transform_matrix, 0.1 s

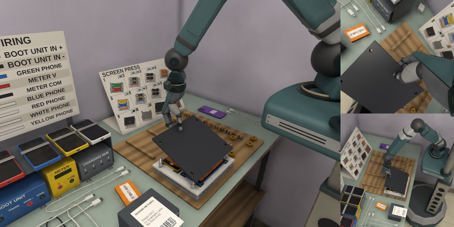R 364 279 156, -60 -13 -79, 77 15 -62, 2, tips 15 53 120, 23 71 125, 6 69 125. Base. Camera -130 735 563, 69 -56 -46, -63 -78 1
matrix: -0.202 0.773 -0.602 0.364 0.979 0.154 -0.132 0.279 -0.009 -0.616 -0.788 0.156; gripper: 0.002; thumb: 0.015 0.053 0.120; index: 0.023 0.071 0.125; middle: 0.006 0.069 0.125
base: 0.000 0.000 0.000

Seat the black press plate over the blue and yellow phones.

matrix: -0.202 0.791 -0.578 0.360 0.979 0.165 -0.116 0.279 0.004 -0.589 -0.808 0.153; gripper: 0.000; thumb: 0.016 0.069 0.112; index: 0.022 0.056 0.121; middle: 0.006 0.056 0.119
